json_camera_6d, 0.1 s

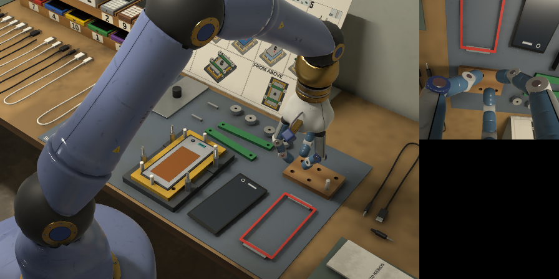R 173 33 1145, -4 76 65, -50 -58 64, 22, tips 0 -19 146, 16 10 147, -16 10 147. Base. Camera 865, 2 -76 -65
{"arm": {"position": [0.173, 0.033, 1.145], "rotation": [-0.865, 0.301, -0.403, -0.501, -0.580, 0.642], "gripper": 0.022, "thumb": [0.000, -0.019, 0.146], "index": [0.016, 0.010, 0.147], "middle": [-0.016, 0.010, 0.147]}, "base": [0.000, 0.000, 0.000]}

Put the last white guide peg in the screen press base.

{"arm": {"position": [0.217, 0.041, 1.153], "rotation": [-0.858, 0.318, -0.403, -0.513, -0.567, 0.645], "gripper": 0.022, "thumb": [0.000, -0.018, 0.146], "index": [0.016, 0.010, 0.146], "middle": [-0.016, 0.009, 0.146]}, "base": [0.000, 0.000, 0.000]}
